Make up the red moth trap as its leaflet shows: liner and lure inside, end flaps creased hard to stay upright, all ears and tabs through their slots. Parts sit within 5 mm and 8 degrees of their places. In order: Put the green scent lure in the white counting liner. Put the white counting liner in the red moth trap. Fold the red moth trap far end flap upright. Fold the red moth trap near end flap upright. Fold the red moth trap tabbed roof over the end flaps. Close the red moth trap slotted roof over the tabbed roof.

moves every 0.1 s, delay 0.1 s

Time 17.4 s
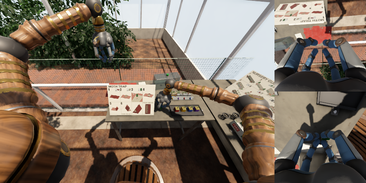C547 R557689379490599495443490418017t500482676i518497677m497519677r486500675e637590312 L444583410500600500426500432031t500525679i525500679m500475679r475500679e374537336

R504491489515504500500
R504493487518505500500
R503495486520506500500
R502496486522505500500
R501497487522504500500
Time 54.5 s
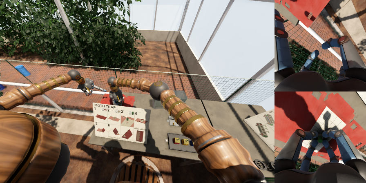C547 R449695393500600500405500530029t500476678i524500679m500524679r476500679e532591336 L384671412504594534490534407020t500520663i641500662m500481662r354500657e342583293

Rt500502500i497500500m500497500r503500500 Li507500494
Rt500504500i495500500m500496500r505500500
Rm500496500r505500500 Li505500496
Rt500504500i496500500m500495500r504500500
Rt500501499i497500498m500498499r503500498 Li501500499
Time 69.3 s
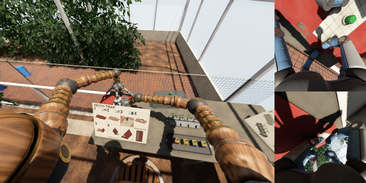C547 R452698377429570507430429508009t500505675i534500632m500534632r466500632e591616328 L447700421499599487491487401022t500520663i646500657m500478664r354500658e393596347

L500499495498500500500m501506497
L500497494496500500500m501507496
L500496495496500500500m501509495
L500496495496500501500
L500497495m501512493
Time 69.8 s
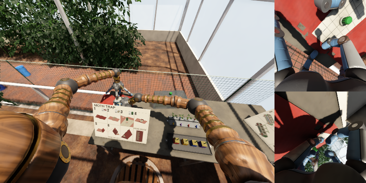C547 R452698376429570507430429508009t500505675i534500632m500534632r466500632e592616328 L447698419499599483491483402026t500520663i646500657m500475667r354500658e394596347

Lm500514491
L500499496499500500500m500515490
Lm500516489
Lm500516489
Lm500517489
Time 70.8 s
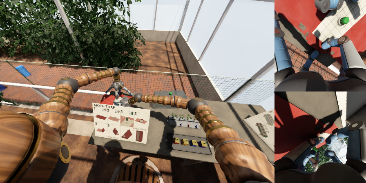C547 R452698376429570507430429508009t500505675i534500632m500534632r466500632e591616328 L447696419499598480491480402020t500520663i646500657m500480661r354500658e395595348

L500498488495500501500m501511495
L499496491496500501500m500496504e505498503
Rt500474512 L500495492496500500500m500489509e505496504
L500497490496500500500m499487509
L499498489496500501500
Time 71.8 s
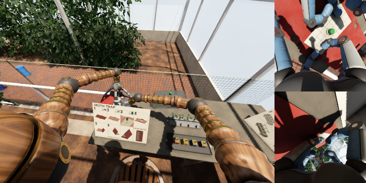C547 R452698376429570507430429508010t500505675i534500632m500534632r466500632e591616328 L446695409497594466491466406020t500520663i646500657m500480663r354500658e395595349

L501506497
L500505499
hold
hold
Rt500476512 Lm501499501
L500499499m501498502
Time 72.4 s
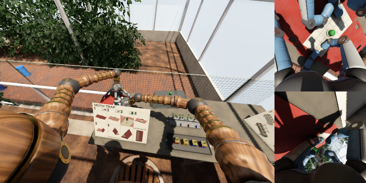C547 R452698377429570507430429508010t500505675i534500632m500534632r466500632e591616328 L446698408497594465491465407019t500520663i646500657m500481662r354500658e396597349

Rt500474512 L500497499501500500500t500503500m501495502
Rt500473512 L501494500503500500500t500508500m500488501
Rt500472512 L501491502504500500500t500514501m500481501
Rt500471513 L501492505504499500500t500515506m500482505
L501494507504499500500t500510505m500490505
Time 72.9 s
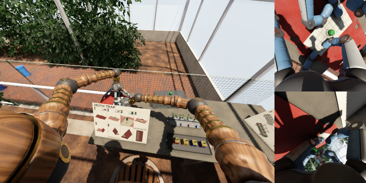C547 R452698376429570507430429508009t500505675i534500632m500534632r466500632e592616328 L446696408497595469491469405037t500528663i646500657m500471663r354500658e393595348

Rt500474512 L501496507504500499500t500504503m500497504
Rt500472512 L501496508504500499500t500501500e500495501
L501497508504500500500t500502501
Rt500470513 L502496508504500500500t500500499
Rt500473513 L502497508505500500500
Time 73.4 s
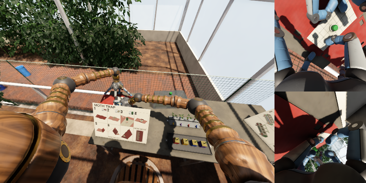C547 R452698377429570507430429508010t500504675i534500632m500534632r466500632e592616328 L446693413498597476492476403056t500537668i646500657m501462668r354500658e392593348

L501498507504500500500t500499500
Rt500474512 L501500505503500499500t500501501
L501501504503500499500t500501501
Rt500472512 L500503501
Rt500474512 L500505499501500500500
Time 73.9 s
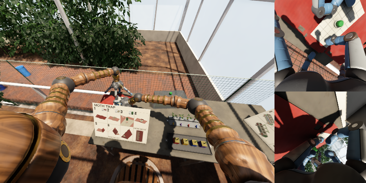C547 R452698376429570507430429508010t500505675i534500632m500534632r466500632e591616328 L447693417499599483492483402056t500538668i646500657m501462668r354500658e391593347

Rt500473513 L501504498
L501502498501500500500
hold
L500500500
Rt500472512
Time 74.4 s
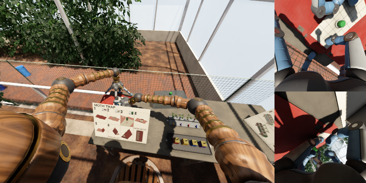C547 R452698377429570507430429508010t500505676i534500632m500534632r466500632e591616328 L447695417499599484492484402057t500538668i646500657m501462668r354500658e390594347

hold
Rt500471513
L501501499
L501502500
Rt500472512 L500504500499500501500
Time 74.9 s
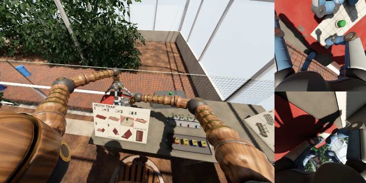C547 R452698377429570507430429508010t500504676i534500632m500534632r466500632e592616328 L447695417499599484492484402057t500538668i646500657m501462668r354500658e390594347

L500505499
L501503497499500500500
Rt500474512 L501500496
Rt500475512 L500499496
Rt500476512 L500499496
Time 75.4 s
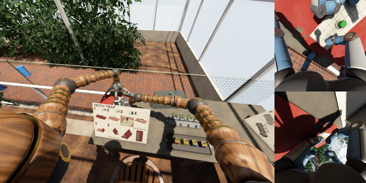C547 R452698377429570507430429508011t500504675i534500632m500534632r466500632e591616328 L447697416499598483492483402057t500538668i646500657m501462668r354500658e391595347

L501497497499500500500m499501500
L501495497497500500500m499502499
Rt500472512 L500494496496500500500m499503499
L500494495496501501500t500498498m500503499
Rt500471513 L500496495497500501500t500498499i499500501m500506498
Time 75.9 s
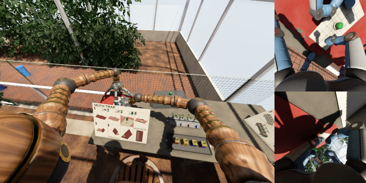C547 R452698376429570507430429508009t500506675i534500632m500534632r466500632e591616328 L447695415499598479492479402059t500538668i646500657m500459669r354500658e391595347

Rt500473513 L500499494497500500500t500496498i496500503m500509497r505500504e506498504
Rt500474512 L500500493497500500500i494500506m500510497r508500506e505499503
Rt500471513 L500501492496500501500i492500506m500510497r508500506
L499501490496500501500i492500506r508500506
Rt500469513 L499502489495500501500i492500506r506500505
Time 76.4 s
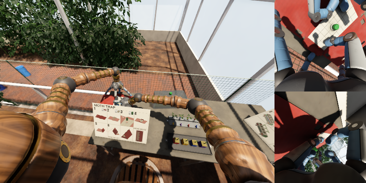C547 R452698376429570507430429508009t500505675i534500632m500534632r466500632e591616328 L447693414498597475492475403055t500534666i640500662m500459668r361500663e392593348

Rt500469513 L499503488494500501500i492500506r506500504
L500505488494500500500i492500505r507500505
Rt500469513 L500504492496500500500t500498498i494500504m500505498r507500505
Rt500470513 L500502494497500501500i495500503r507500504
Rt500472513 L500504494497500501500i494500504m500504498r507500504
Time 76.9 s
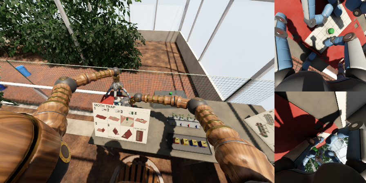C547 R452698377429570507430429508011t500504676i534500632m500534632r466500632e592616328 L446694409498595469492469405047t500533665i629500670m500466666r370500670e393594348

L500506495497500500500i496500502m500503499r504500502
Rt500474512 L500508496497500500500i499500501r501500500
L501508498t500498499i502500499m500505496r498500499
Rt500472512 L501507498t500496497i501500499m500505497r498500499
Rt500473512 L500507497t500496497m500504498r501500501
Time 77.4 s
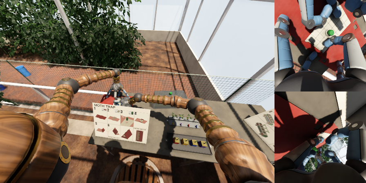C547 R452698377429570507430429508010t500505675i534500632m500534632r466500632e591616328 L446697408497594465492465407039t500531663i626500673m500472661r375500672e396597349

Lt500494497i497500501m500506499r504500502
Rt500474512 Li494500503r507500503
Rt500475512 Lt500497499i493500503r506500503
Li494500503r505500503
Rt500476512 Li496500502r504500502
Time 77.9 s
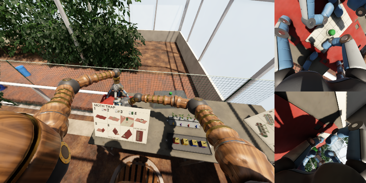C547 R452698376429570507430429508010t500505675i534500632m500534632r466500632e591616328 L446698408497594465492465407029t500524660i621500675m500476658r379500674e396597348

Lt500499500i497500502m500502501r504500502
Rt500475512 Lr504500502
Rt500472512
Li497500501m500503501
Rt500470513
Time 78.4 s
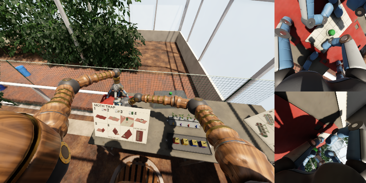C547 R452698376429570507430429508009t500506675i534500632m500534632r466500632e591616328 L446697408497594465492465407027t500523660i619500676m500477658r381500676e396597349

Rt500473513 Lt500499500
Rt500474512
Rt500472512
Rt500470513 Li500499500m500501502r501500500
Rt500472513 Lt500504501i509500495m500497503r494500497
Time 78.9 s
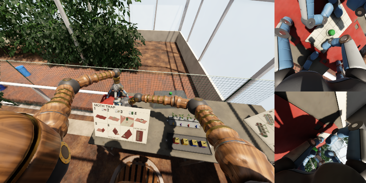C547 R452698376429570507430429508010t500505675i534500632m500534632r466500632e591616328 L446697408497594465492465407025t500522660i618500676m500478657r381500676e396597349

Lt500508503i516500492m500492505r480500488
Rt500470513 Lt500509503i525500484m500490506r484500491
Lm500489507r484500489
Rt500469513 Li508500493m500488508r488500490
Rt500468513 Li505500496m500487509
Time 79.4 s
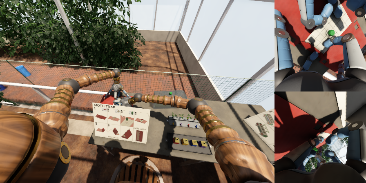C547 R452698377429570507430429508010t500504676i534500632m500534632r466500632e591616328 L446697408497594465492465407036t500532663i640500663m500476657r362500664e396597349

L501502498i505500496m500486510
Rt500467513 Li505500496m500485510
L500502497i505500496m501485510
Rt500470513 L500502496i503500497m501485510
Rt500469513 L500503495
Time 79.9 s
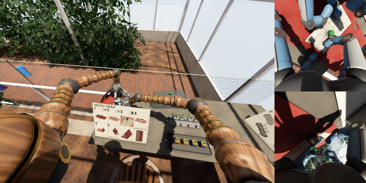C547 R452698377429570507431428508011t500503676i534500632m500534632r466500632e591616328 L446697408497594465492465407042t500532663i644500660m500470660r354500658e395597349

R502509500t500470513 L500503495m501487509
R501506500t500471513 L500504494i504500496m501488509
R500501501t500472513 Li504500496
R499496501t500473512 L500505495m501490509
R498492501 Lm501491509
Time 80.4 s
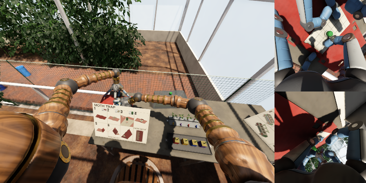C547 R452696377429570507430429508015t500499679i534500632m500534632r466500632e591616329 L446696407497594466492466406047t500532663i643500660m500466662r354500658e393596348

R497488500e498491505
R497487498t500483506e498491505 Lm501492509
R498488495501498500500t500490503e500495502 Li505500496
R499492491500495501500t500496501
R499498487500491502500t500511496 Li503500497
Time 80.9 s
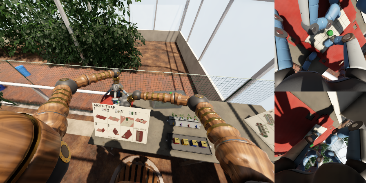C547 R450690376430571507430429507037t500477688i534500632m500534632r466500632e592612330 L446696406497594466492466406044t500532663i643500660m500469663r354500658e393596347

R498503485500489502500t500520493
R497504484500489502500t500520492
R497505483500489502500t500513494
R498505483500489502500e493511496
R499505486500491501500
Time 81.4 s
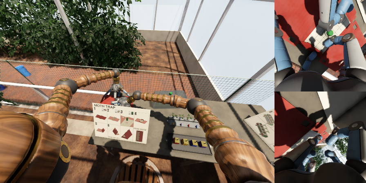C547 R449692368427568493432427493016t500498680i534500632m500534632r466500632e590617327 L446696406498594466492466406044t500532663i646500657m500468663r354500658e393596347

R499506489500493501500 Lm500490507
R499507493500496501500
R500507497
R501507499 L500504496m500489507
R501507499 L500502497
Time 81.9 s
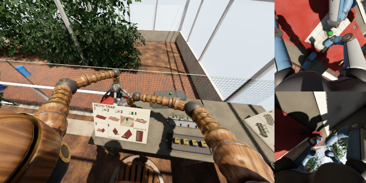C547 R448696363427567485435426486015t500500679i534500632m500534632r466500632e588621326 L446696406498594466492466406044t500532663i646500657m500468663r354500658e393596347

R501505499 L500500498500500500500
R501503499 L500497499501500500500
L500495500502500500500m500492505e500495502
R500501499t500497502 L501495504504500500500m500496502
Rt500496503 L502495507506500500500m500500499
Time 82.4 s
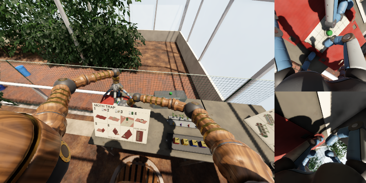C547 R448698362427567485435426486012t500503677i534500632m500534632r466500632e588623325 L446694406498595468492468406052t500532663i646500657m500460669r354500658e391594346

Rt500495503 L502494508507500500500m500507495
L501492508507500499500m500508494
Rt500491504 L501488506507500499500m500507495
Rt500495502 L501485504507500499500
Rt500493503 L501486501505500500500m500502499
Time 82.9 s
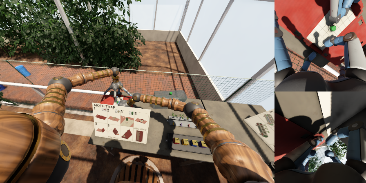C547 R448698362427567485435426486012t500503677i534500632m500534632r466500632e588623325 L446691411498598480492480402046t500532663i646500657m500466664r354500658e387591345

Rt500493504 L501490499
L501495499
hold
Rt500492504
hold
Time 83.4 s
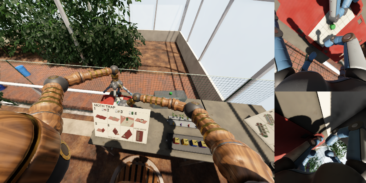C547 R448697362427567485435425486012t500502678i534500632m500534632r466500632e588623325 L446687412498599484492484402045t500532663i646500657m500468663r354500658e384589344

R501501500t500491504 L498498499
R501501502 L493496499
R502502506t500490505 L486494500e494494497
R503502509 L478492501
R503502511t500491505 L473490501501500499500
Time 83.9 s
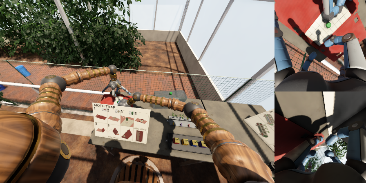C547 R448697365427567485435425486013t500502677i534500632m500534632r466500632e587623325 L441685412498599484492484402045t500532663i646500657m500468663r354500658e382588343

R502502512t500490505e490499503 L471488501503501499500
R502502512t500489506e490498503 L470487499506503499500
R503502512e490500503 L471487497510505499500
R503502511 L471487496513507498500
R503502512t500488506 L471487496514507497500
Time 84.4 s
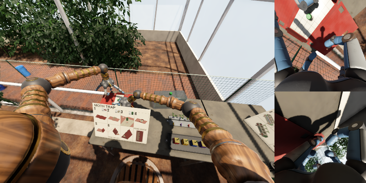C547 R449698371427567484435425486012t500502678i534500632m500534632r466500632e585622326 L425679412500600496485496401045t500532663i646500657m500468663r354500658e369584333

R502501510 L473487496513506498500e469496466
R502501506t500487506 L479490497511506498500e477496473
R502498503t500491504 L486493498508504499500
R502493501t500491504
R503489500500501499500t500490504 L500498499501500499500
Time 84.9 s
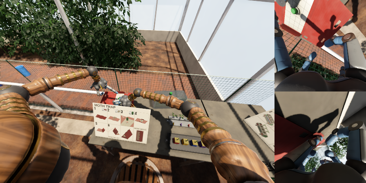C547 R450696376427567485435425486017t500498680i534500632m500534632r466500632e583622327 L414674412504599516476517405045t500532663i646500657m500468663r354500658e354581316

R505484499499503498500
R508482498497507497500t500502499e512482507 L500499498500500500500
R511485497494514494500t500508496
R513487498493520492500t500509496
R513489498493521492500t500506497
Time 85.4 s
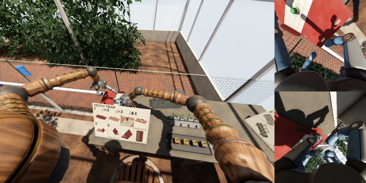C547 R454689375430571492428430503019t500496681i534500632m500534632r466500632e590613330 L413674412505598517476517405045t500532663i646500657m500468663r354500658e353581315

R513491498492521491500
R512492498491521491500
R511492498492521491500e500486505
R511493498492522491500e498505499
R511494499490524490500e494508499
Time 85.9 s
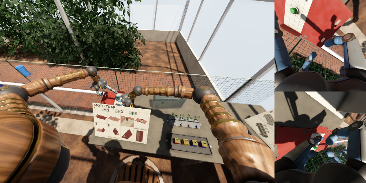C547 R461685376444582507427446542015t500500679i534500632m500534632r466500632e595598334 L413674412505599517476517405045t500532663i646500657m500468663r354500658e353581315

R512494500489528488500
R511494501489530487500
R510495501489530487500
R510496501489530487500e471487511
R511495501488531486500e468485511
